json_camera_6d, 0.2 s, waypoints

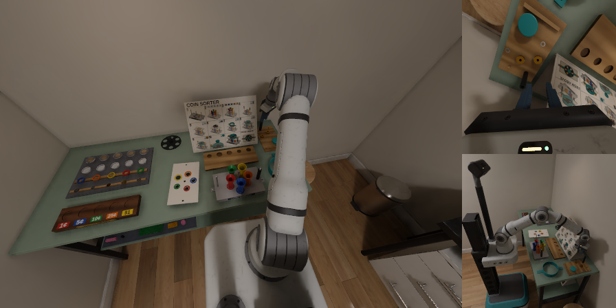R 201 -217 946, -14 53 84, -68 56 -47, 28. Base. Camera 748, 0 -64 -77
{"arm": {"position": [0.201, -0.217, 0.946], "rotation": [0.719, 0.634, -0.285, -0.681, 0.562, -0.469], "gripper": 0.028}, "base": [0.000, 0.000, 0.000]}

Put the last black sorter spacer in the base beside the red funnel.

{"arm": {"position": [0.207, -0.245, 0.980], "rotation": [0.768, 0.597, -0.232, -0.621, 0.606, -0.496], "gripper": 0.028}, "base": [0.000, 0.000, 0.001]}
